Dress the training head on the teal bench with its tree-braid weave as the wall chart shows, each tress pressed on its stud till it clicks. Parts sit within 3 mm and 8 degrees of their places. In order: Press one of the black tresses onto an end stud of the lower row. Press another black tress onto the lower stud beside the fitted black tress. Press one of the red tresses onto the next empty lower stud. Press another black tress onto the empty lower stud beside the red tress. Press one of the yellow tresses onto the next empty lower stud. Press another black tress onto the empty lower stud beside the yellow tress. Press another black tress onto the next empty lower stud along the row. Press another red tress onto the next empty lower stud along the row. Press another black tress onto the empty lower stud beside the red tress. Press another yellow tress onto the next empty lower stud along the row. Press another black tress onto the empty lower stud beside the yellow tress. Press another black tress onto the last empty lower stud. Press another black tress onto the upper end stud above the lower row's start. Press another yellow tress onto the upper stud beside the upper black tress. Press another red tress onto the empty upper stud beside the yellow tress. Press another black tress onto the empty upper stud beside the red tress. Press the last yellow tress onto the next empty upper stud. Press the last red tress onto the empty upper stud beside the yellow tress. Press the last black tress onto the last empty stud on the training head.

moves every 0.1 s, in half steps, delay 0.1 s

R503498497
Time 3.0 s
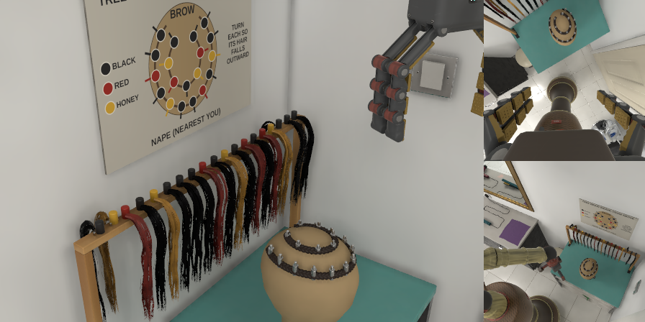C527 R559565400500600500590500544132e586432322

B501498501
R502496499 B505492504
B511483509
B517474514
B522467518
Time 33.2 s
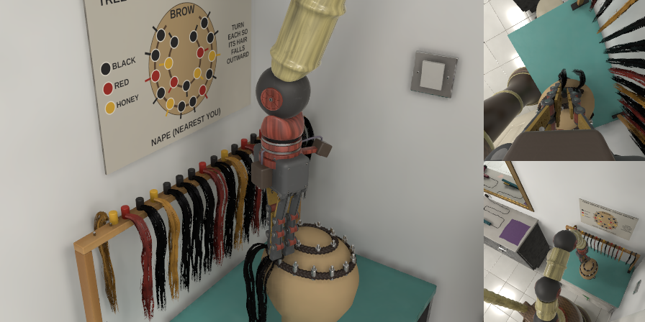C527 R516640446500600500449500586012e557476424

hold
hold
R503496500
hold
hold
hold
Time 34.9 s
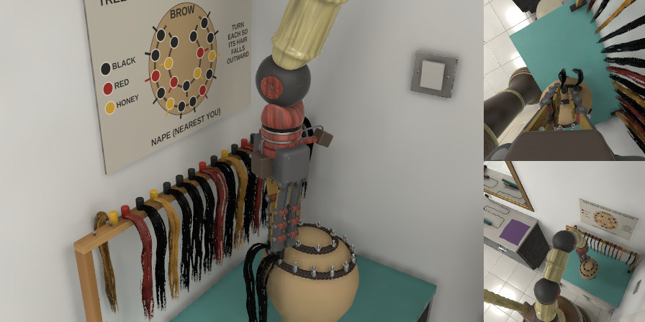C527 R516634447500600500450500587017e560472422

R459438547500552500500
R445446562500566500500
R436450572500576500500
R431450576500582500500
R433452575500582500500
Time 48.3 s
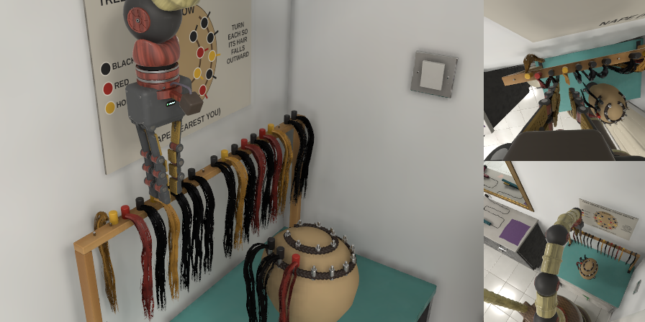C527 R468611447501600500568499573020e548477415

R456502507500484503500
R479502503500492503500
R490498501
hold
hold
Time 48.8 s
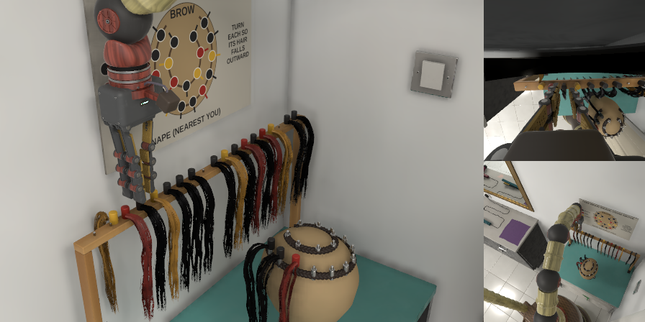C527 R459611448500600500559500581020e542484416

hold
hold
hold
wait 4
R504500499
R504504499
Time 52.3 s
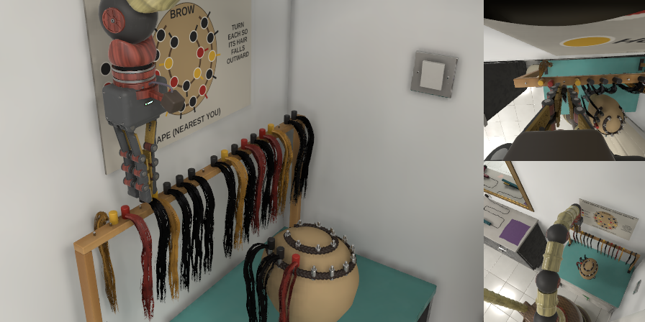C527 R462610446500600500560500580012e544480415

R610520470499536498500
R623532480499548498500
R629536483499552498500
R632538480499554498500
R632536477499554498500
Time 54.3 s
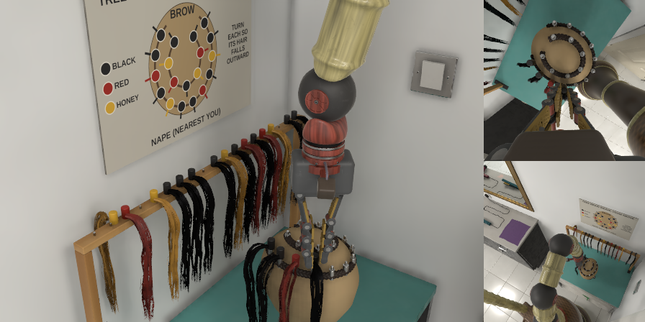C527 R532637437500600500600500498012e564471419

R503506500
hold
hold
hold
hold
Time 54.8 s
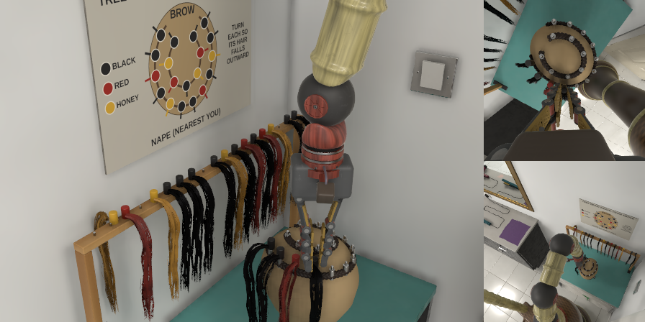C527 R531639437500600500600500498012e563472420

hold
hold
hold
hold
R503502500
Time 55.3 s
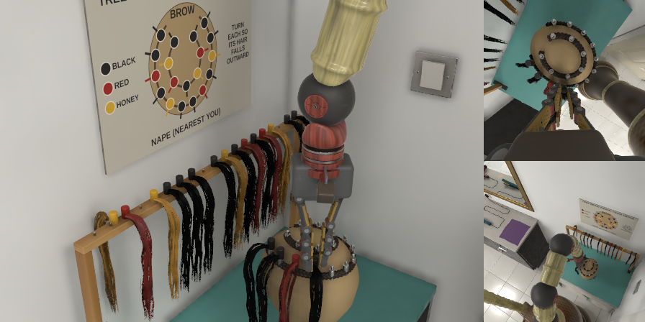C527 R531639437500600500600500498012e563472420

R503508500
R503512500
R503512500
R503512500
hold
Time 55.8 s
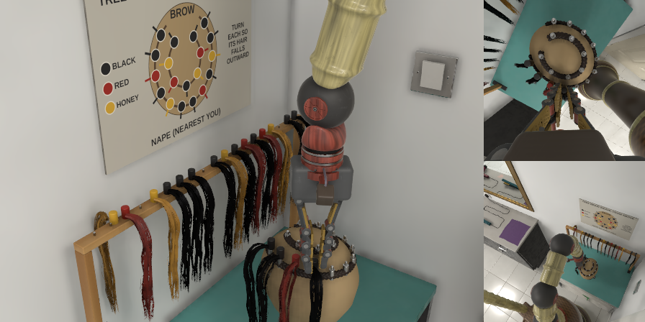C527 R531640437500600500600500498012e562473420

R503504500
R503498500
R504494499
R504490499
hold
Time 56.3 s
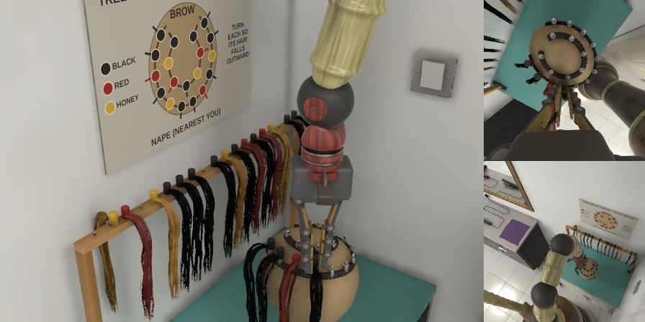C527 R531640437500600500600500498012e563473420

hold
R504496499
hold
hold
hold
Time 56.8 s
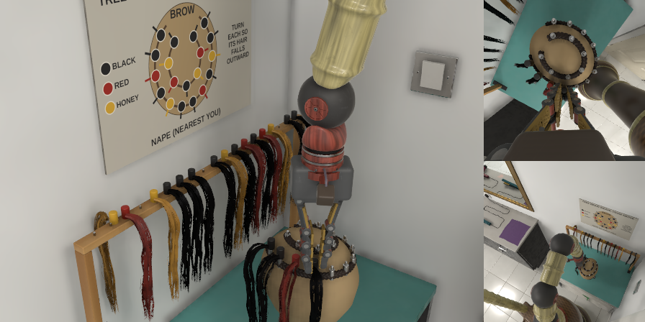C527 R531640437500600500600500498012e563472420

R503496500
hold
hold
hold
R503496500500500500510
R503496500500500500505
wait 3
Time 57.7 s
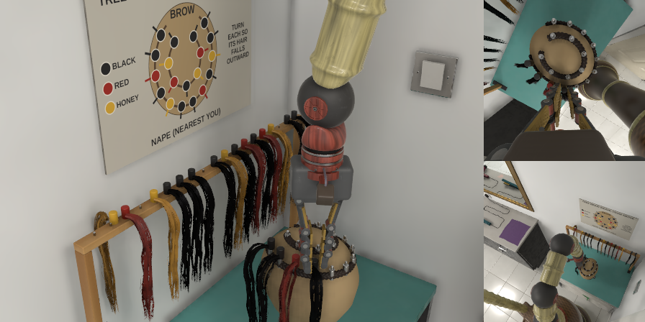C527 R531640437500600500600500498017e563472420

hold
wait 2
R503496500
R503488500
R504476499
R503462500
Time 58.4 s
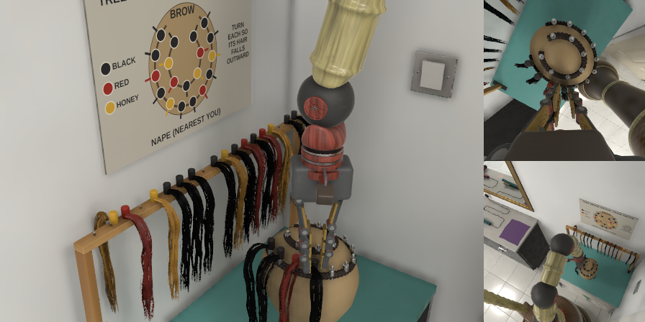C527 R531639437500600500600500498017e563472420

R497452500500498500503
R479444500500496500500
R455440500500496500500
R423448501500494500500
R399458501500492500500
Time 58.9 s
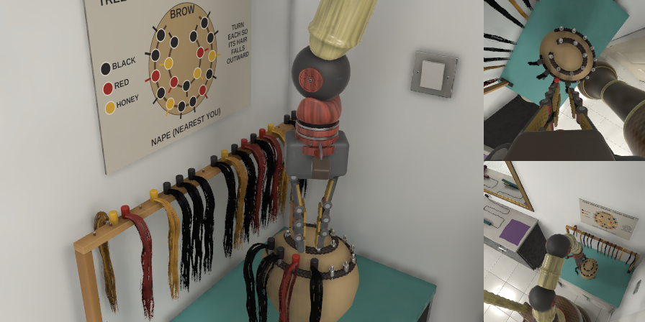C527 R527628437500600500600500500020e567464416

R385468500500490500500
R380468499500488500500
R378466501500486500500
R378464501500486500500
R378464501500488503500
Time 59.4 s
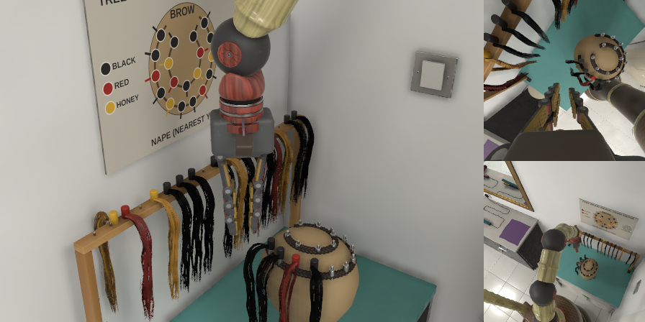C527 R498619437501600501600499509020e558467412

R377466502500488503500
R378466501500488503500
R385470500498490501500
R398480499500492503500
R413490501500494503500
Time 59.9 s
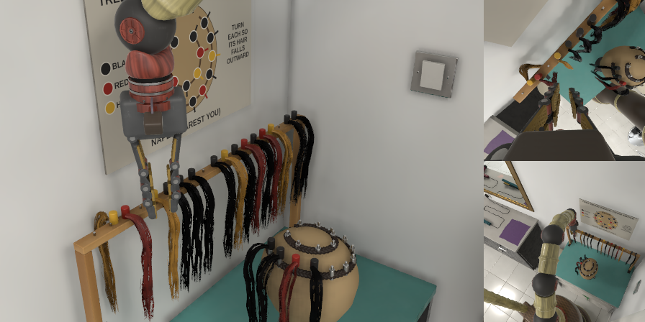C527 R466611436501600500598499520020e546478410

R436498500501496502500
R455500500
R476502500500498503500
R490500501
R498496501
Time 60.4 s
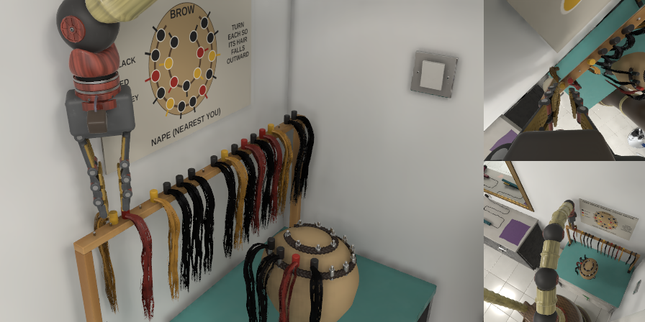C527 R450611436501600500597499523020e538488410

hold
hold
hold
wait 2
R504496499
hold
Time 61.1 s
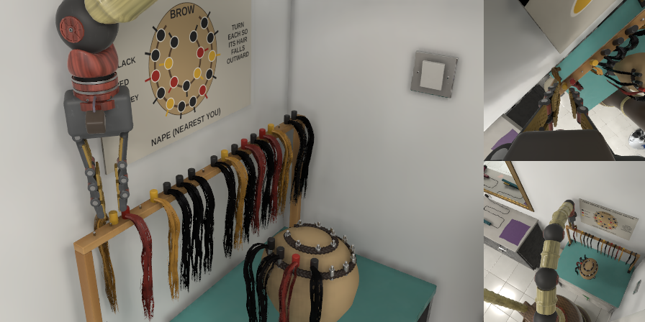C527 R449611436500600500597500524020e537489410

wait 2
R503500500
R504504502
R504510502
R503510500
R503510500
R503506500
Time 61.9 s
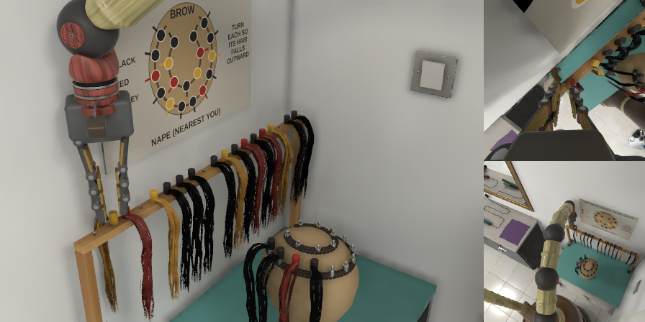C527 R449614436500600500597500523020e537490410

R504504499
hold
hold
hold
R503496500500500500480
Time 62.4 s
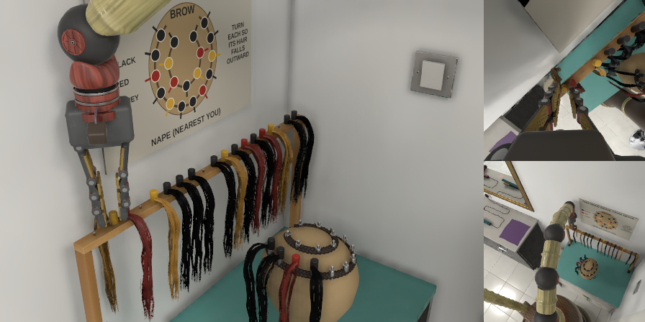C527 R449615436500600500597500524020e536491410

hold
hold
hold
hold
hold
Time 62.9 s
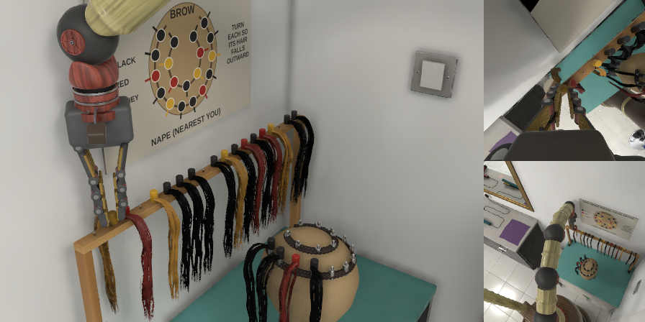C527 R449616436500600500597500523013e536492411

hold
hold
hold
hold
R506488500
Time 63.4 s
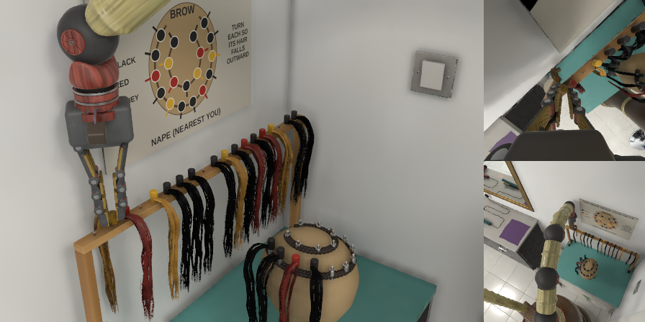C527 R449616436500600500597500524012e536492410

R506478500
R503458500
R504440499
R504416499
R504396499
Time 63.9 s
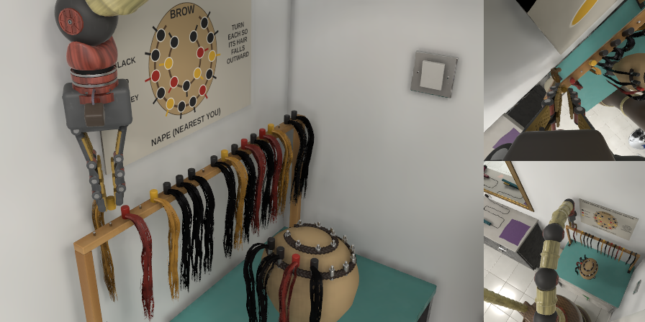C527 R449607436500600500597500524012e538487410

R503382500
R507382496500496500500
R521402487500480500500
R539426474500460497500
R564460460500434497500
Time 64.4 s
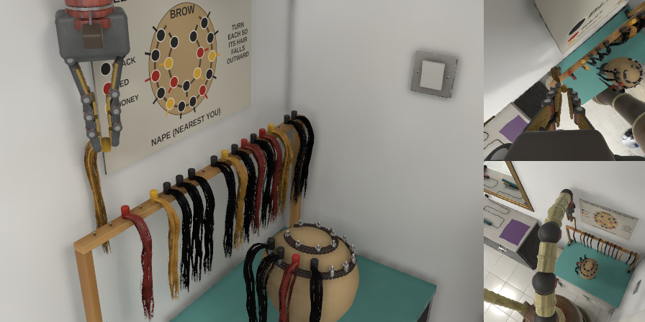C527 R452581435499600500595501532012e546473407

R580482451499416498500
R594500452499408498500
R599512464499410498500
R604532488499418498500
R610552510499424498500
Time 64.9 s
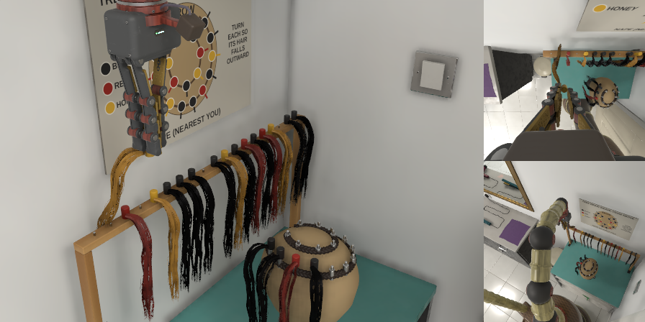C527 R473580425499600500549500587012e559458401

R615566524499428498500
R617570527500426497500
R617572525502424499500
R616574523502422499500
R616576520500422500500
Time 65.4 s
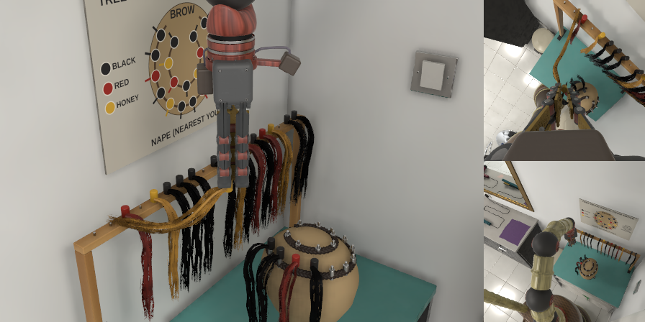C527 R501598431500600500486500599012e569454405

R615576516500420500500
R613576513500420500500
R610576510502420499500
R603574505502422499500
R595570505503426500500
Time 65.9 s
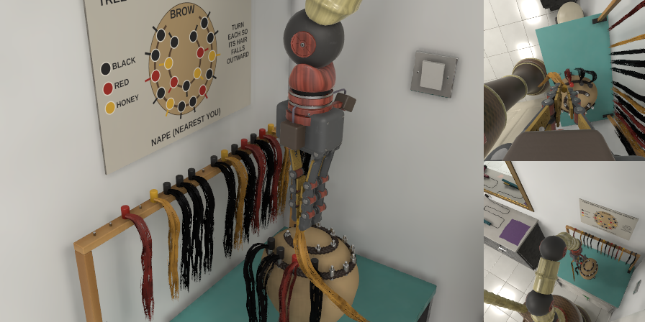C527 R528619435500600500426500567012e573457412

R570564510500440500500
R543556518500454500500
R517546522500470500500
R503536521503482500500
R499524514
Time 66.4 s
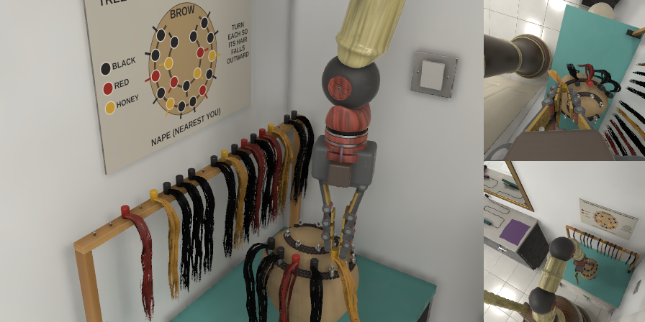C527 R540634439500600500405500531012e570466420

R501512507500498500500
R504504502
R503500500
R503500500501500502500
R503500500
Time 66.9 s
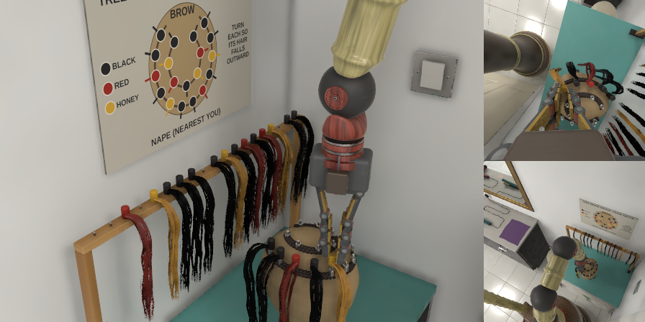C527 R540637440500600500404500529012e568470423

R503504500
R503506500
R503504500
hold
hold
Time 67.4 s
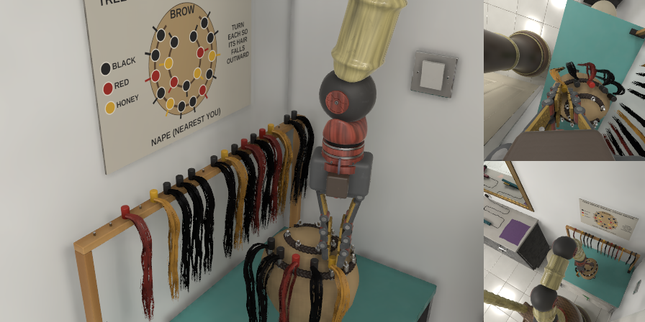C527 R540639440500600500404500529012e568471423

hold
hold
hold
hold
hold
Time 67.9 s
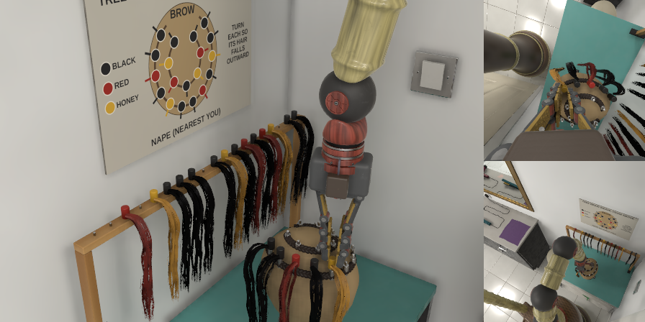C527 R540639440500600500404500529012e568471423

hold
hold
hold
hold
hold
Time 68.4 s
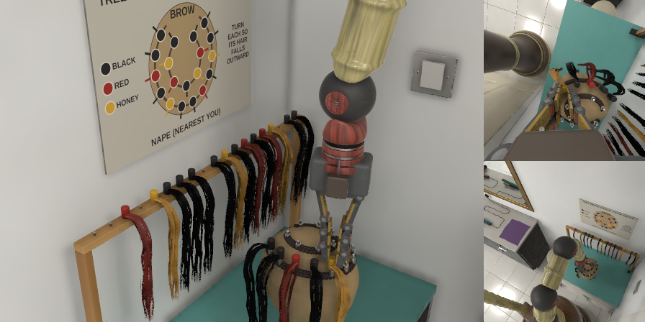C527 R540639440500600500404500529012e568471423

hold
hold
hold
hold
hold
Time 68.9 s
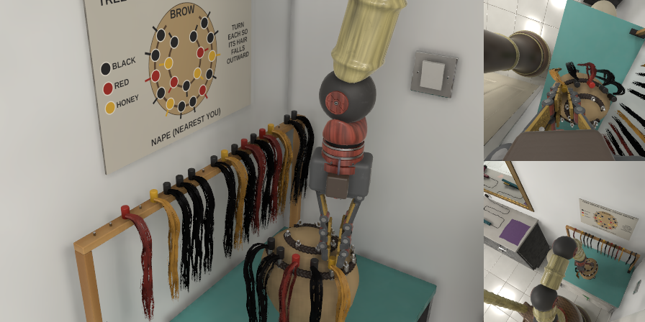C527 R540639440500600500404500529012e568471423

hold
hold
hold
hold
hold
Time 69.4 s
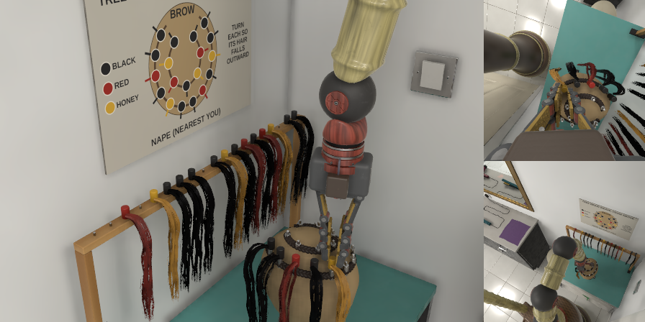C527 R540639440500600500404500529012e568471423

hold
hold
R503502500500502500500
R504508502500504500500
R504512502500504500500
R503512500
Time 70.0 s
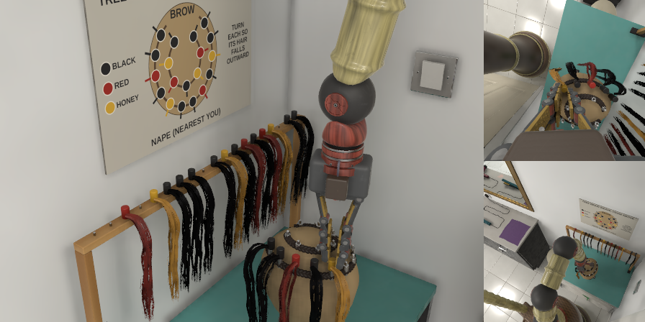C527 R540640440500600500405500530012e567472423

R504512502
R504510502
R504504502
R504498502
R504494502
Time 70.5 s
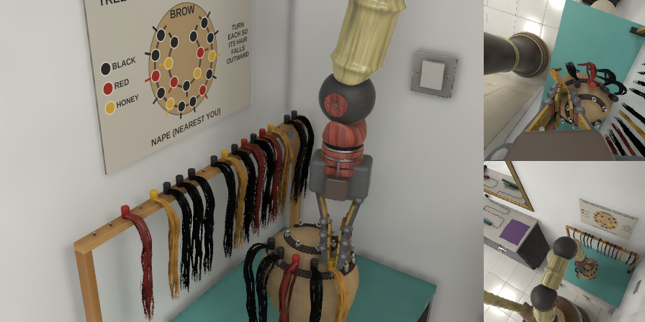C527 R540640440500600500405500531012e567472424

R504490502
hold
hold
R504496499
hold
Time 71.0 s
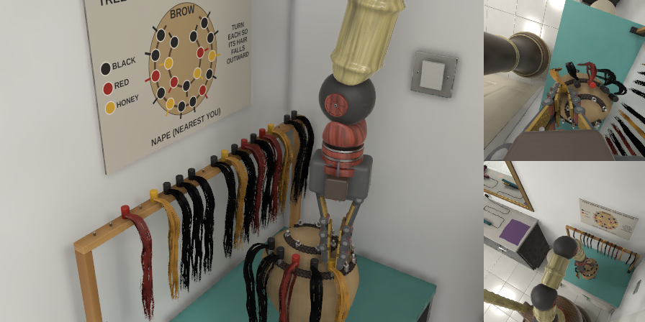C527 R540640440500600500405500531012e567472423

hold
hold
R503496500
hold
hold
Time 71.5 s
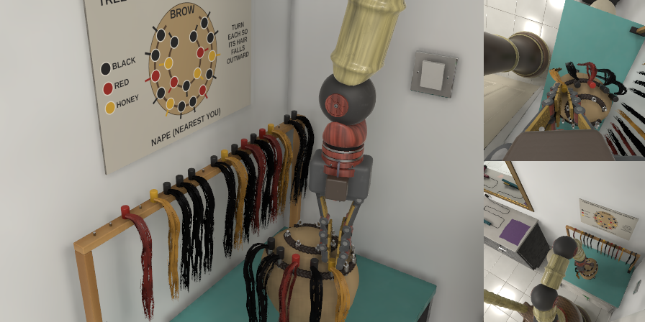C527 R540640440500600500405500531012e567472423

hold
R503496500500500500510
R503496500500500500505
hold
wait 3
R503496500
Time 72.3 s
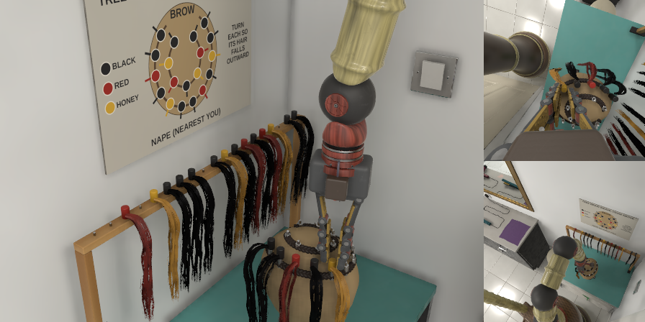C527 R540640440500600500405500531017e567472423

R503488500
R503476500
R503460500500502500500
R498450504500506500503
R478440511500514500500
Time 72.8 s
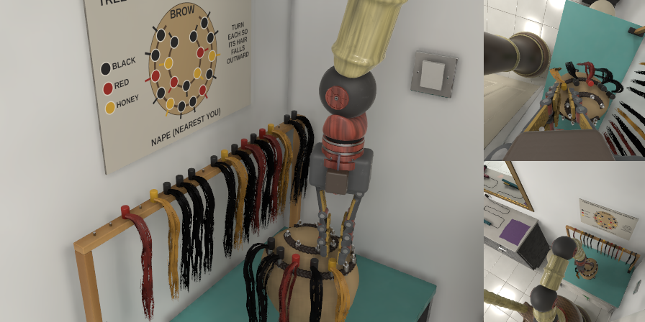C527 R540636440500600500405500531017e569468422

R456438523500524500500
R425444536500534500500
R406456545499542498500
R392464550500552500500
R386462552500558500500
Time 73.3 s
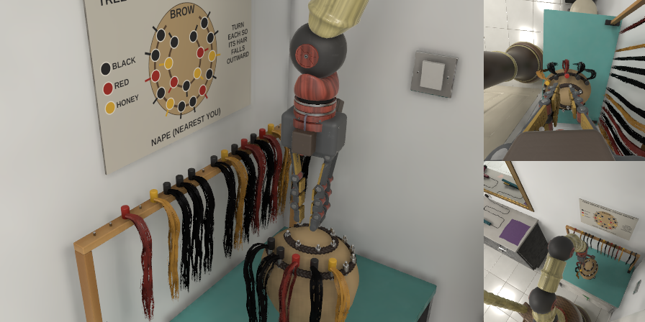C527 R526623447500600500415500552020e570463420

R386460552501560502500
R389458552501560502500
R392460550501556502500
R393464548500552503500
R402474543500542503500
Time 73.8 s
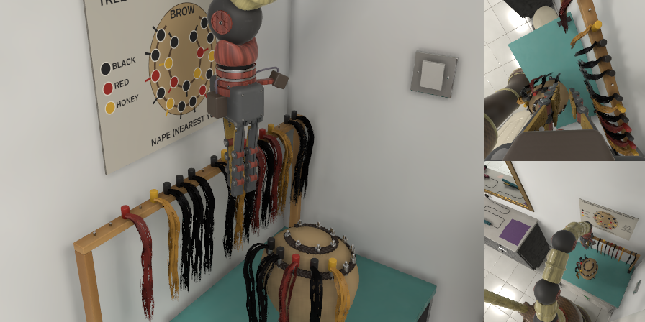C527 R497614460501600500451500587020e560469423

R417486539501534502500
R436496530501522502500
R456502523501512502500
R477502513
R490498506
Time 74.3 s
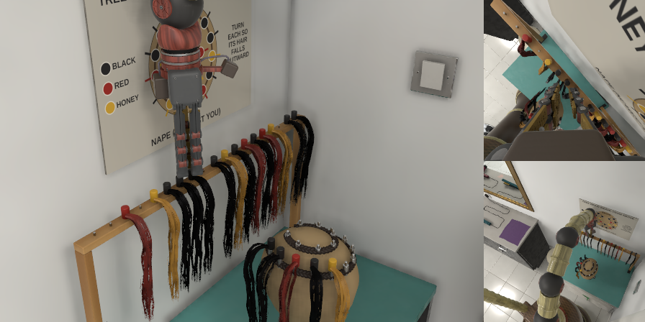C527 R476611468501600500476501597020e551480427

hold
hold
R504498499501502502500
hold
R503498500
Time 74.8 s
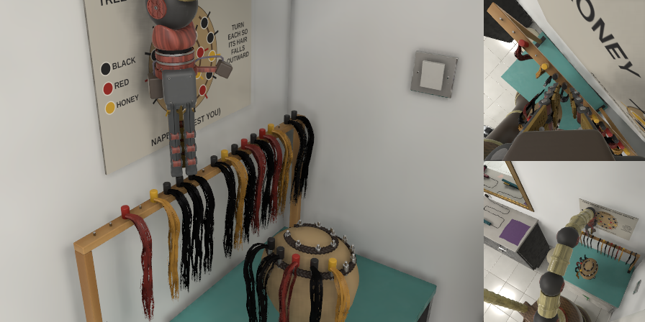C527 R474611469500600500477500597020e550482427

hold
hold
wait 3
R506496500
hold
R504496499
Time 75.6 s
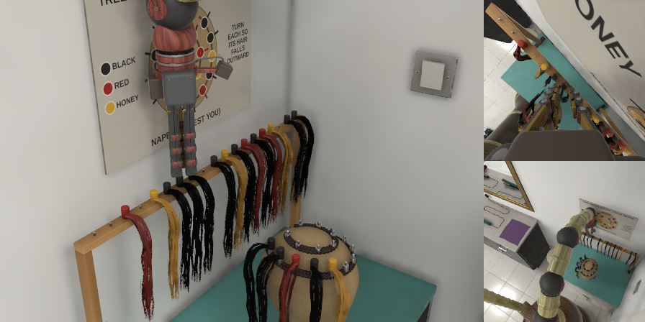C527 R474611469500600501477499597020e550482427

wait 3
R504500499
R504504499
R504510499
R503510500
R503510500
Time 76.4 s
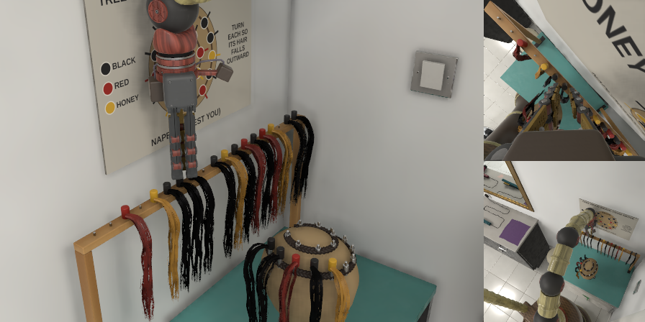C527 R474613469500600501477499597020e550482427

R503508500
hold
R504500499
R503496500
R503496500498500501480
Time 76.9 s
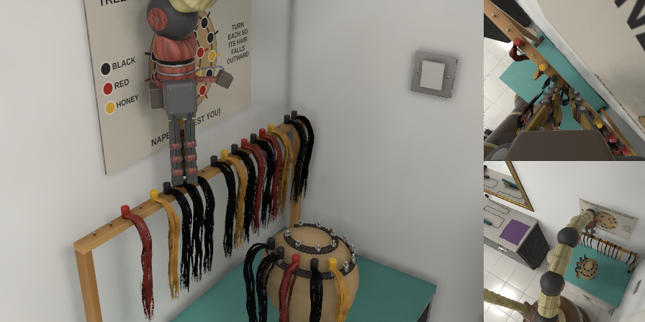C527 R474615469500600501477500597020e549484428

hold
hold
R504496499
R504496499
hold
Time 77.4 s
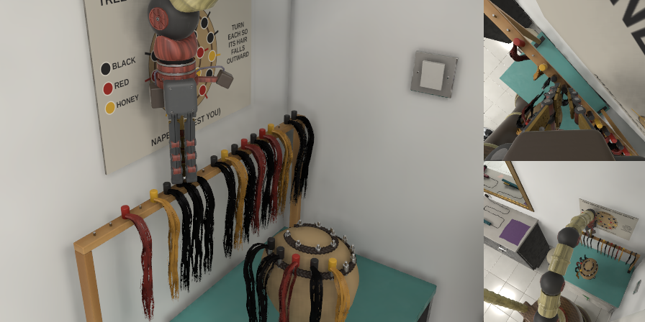C527 R474615469500600500477500597013e549484428

hold
hold
hold
hold
R504490499
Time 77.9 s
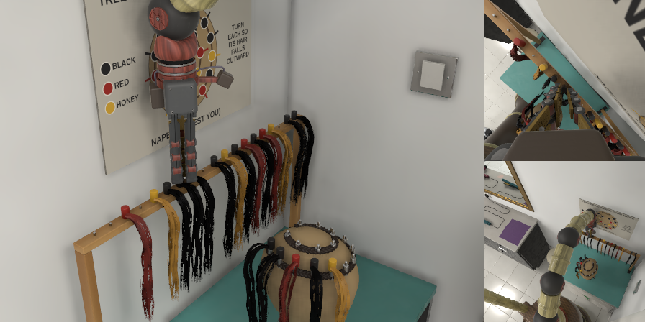C527 R474615469500600500477500597012e549484428

R504482499
R509472495
R518466490
R540472473
R561482454
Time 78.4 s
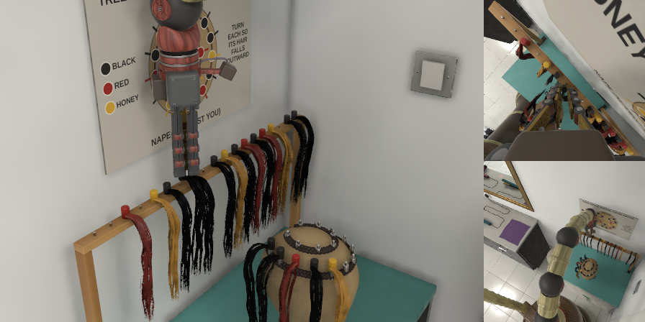C527 R476611468499600500477500597012e551480427

R584504435500502500500
R593516424499504498500
R599526416499506498500
R600530414499508498500
R605532416499508498500
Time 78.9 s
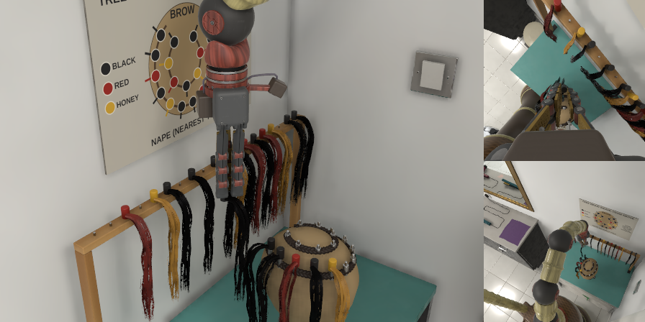C527 R498614450499600501480499598012e560468419

R611530421499508498500
R619528438499508498500
R627526457499508498500
R630518481499508498500
R626510498499508498500
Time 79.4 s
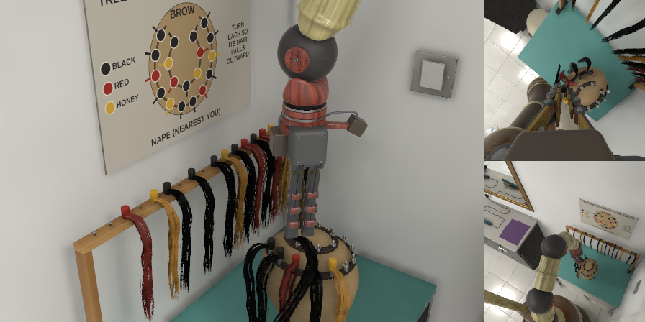C527 R527622435499600500487500599012e570461413

R614516512499506498500
R597532516500506497500
R558542521
R524544524502502499500
R499540523
